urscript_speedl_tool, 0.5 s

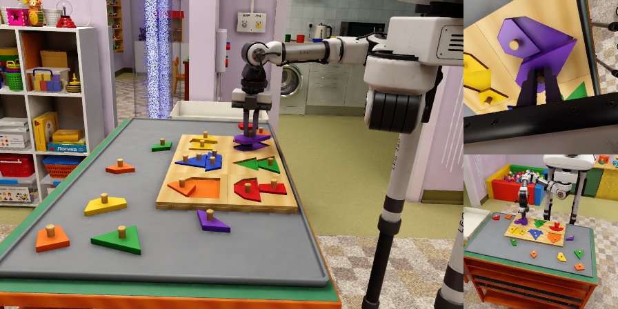R 67 317 1078, 0 100 0, 99 0 -17, 13. Base. Camera 388, 1 34 94, 100 -4 0

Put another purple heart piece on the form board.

speedl(in_tool([-0.003, 0.002, 0.013, -0.01, 0.01, 0.02]), a=5)
rq_move(255)
set_base([0.000, 0.000, 0.000])
